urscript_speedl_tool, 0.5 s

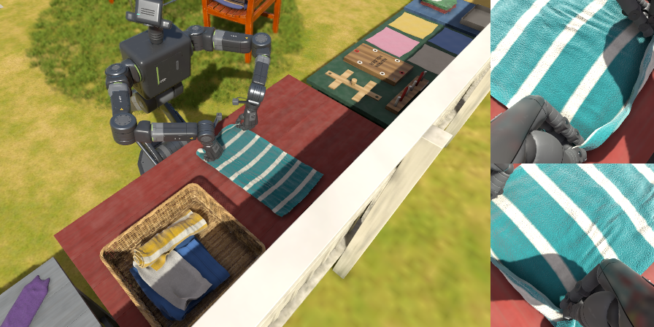R -147 1142 964, -48 74 46, 74 63 -24, 0, tips 14 46 125, 22 52 126, 1 51 127, -13 47 122, -28 49 109. L -12 1143 1130, -48 74 47, -27 -63 73, 0, tips 18 -36 125, 22 -51 126, 5 -46 125, -13 -47 122, -27 -49 109. Base. Camera 1951, 1 79 61, 100 -2 0

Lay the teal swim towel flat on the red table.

speedl(in_tool([-0.003, 0.008, -0.015, 0.05, 0.01, 0.01]), a=5) # right
rq_move(255) # right
set_thumb([0.000, 0.000, 0.000]) # right
set_index([0.000, 0.000, 0.000]) # right
set_middle([0.000, 0.000, 0.000]) # right
set_ring([0.000, 0.000, 0.000]) # right
set_little([0.000, 0.000, 0.000]) # right
speedl(in_tool([-0.006, -0.009, -0.017, -0.04, 0.02, 0.01]), a=5) # left
rq_move(255) # left
set_thumb([0.000, 0.000, 0.000]) # left
set_index([0.000, 0.000, 0.000]) # left
set_middle([0.000, 0.000, 0.000]) # left
set_ring([0.000, 0.000, 0.000]) # left
set_little([0.000, 0.000, 0.000]) # left
set_base([0.000, 0.000, 0.000])
